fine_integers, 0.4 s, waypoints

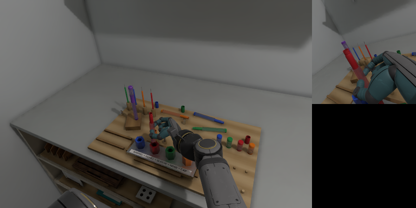R 402 41 925, -17 93 -33, 98 18 0, 5, tips 15 26 90, 16 50 92, 5 38 54. Base. Camera 23 -215 1354, 69 42 -59, 46 -89 -9
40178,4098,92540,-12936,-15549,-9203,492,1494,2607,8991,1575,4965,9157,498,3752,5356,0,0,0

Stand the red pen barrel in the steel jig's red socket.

40160,4078,91009,-14247,-14895,-9600,0,1458,2960,8894,1626,4581,8999,498,3754,5347,-2,-5,-1
